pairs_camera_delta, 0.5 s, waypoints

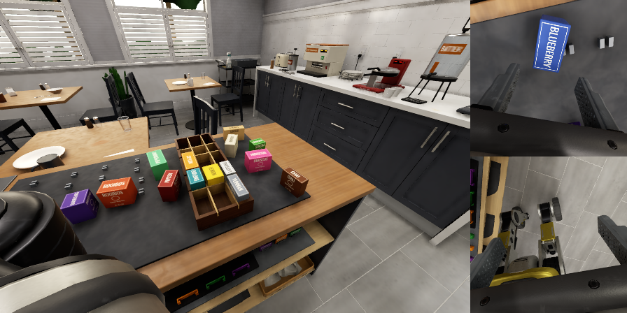R 291 158 129, 0 81 58, 81 34 -47, 110. L -671 151 393, 0 81 58, 0 -58 81, 66. Base. Head 35 35. Camera 470, 0 -81 -58

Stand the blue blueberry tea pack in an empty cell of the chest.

R: position x=+0 y=+0 z=+0 | L: position x=-11 y=+3 z=-2 rotation rx=-0.3 ry=-1.2 rz=-0.6 | base forward=+0 left=+0 turn_left=+0.0
